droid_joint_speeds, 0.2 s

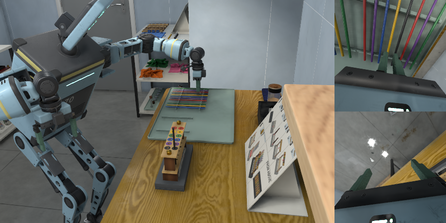R joints 141 74 -87 129 -73 103 -108, 379 -329 233, 0 0 -100, 25 97 0, 110. L joints 120 86 -98 79 93 -78 12, 433 650 56, 3 -1 -100, -34 94 -2, 15. Torso joints 322. Base. Camera 1217 -954 804, -48 76 -45, 86 51 -5

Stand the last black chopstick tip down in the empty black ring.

[0.00, 0.00, 0.00, 0.00, 0.00, 0.00, 0.00, 0.00, -0.07, -0.06, -0.01, -0.27, 0.04, -0.03, -0.22, 0.87, 0.000, 0.000, 0.000, 0.00]
